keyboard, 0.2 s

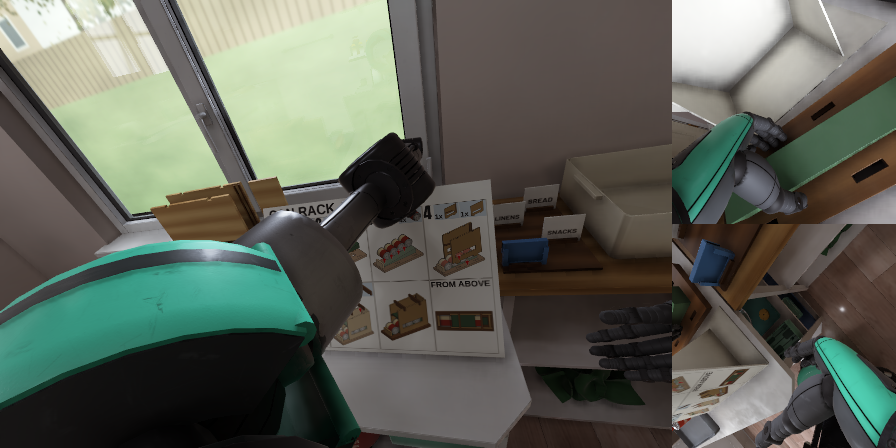R 254 399 226, -95 21 23, 27 92 27, 96, tips 15 -12 123, 21 106 124, 4 106 125, -13 107 122, -28 104 102. L 62 472 582, 4 99 17, 30 -17 94, 72, tips 15 -3 125, 21 -91 126, 4 -91 126, -12 -91 122, -28 -93 108. Base. Head 63 27. Camera 519, -14 54 83, 97 26 0

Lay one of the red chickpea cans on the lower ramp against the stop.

L> a3 r20 w1 z22 thumb 0 6 0 index 0 -6 0 middle 0 -7 0 ring 0 -5 0 little 0 -5 -3
